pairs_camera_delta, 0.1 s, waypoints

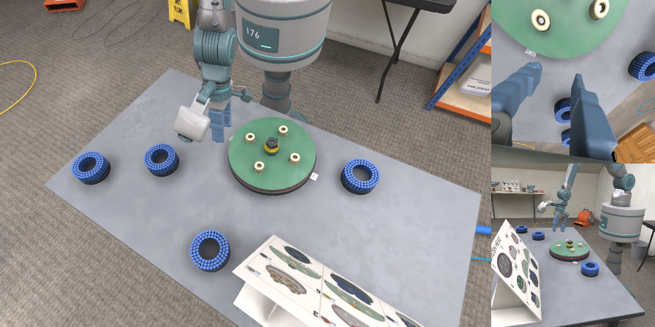R -75 -75 714, -5 69 72, -25 69 -68, 52. Base. Camera 694, -5 -51 -86

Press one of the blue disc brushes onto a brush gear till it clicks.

position x=-6 y=+1 z=+2 rotation rx=-0.7 ry=-1.4 rz=-0.8 | base forward=+0 left=+0 turn_left=+0.0
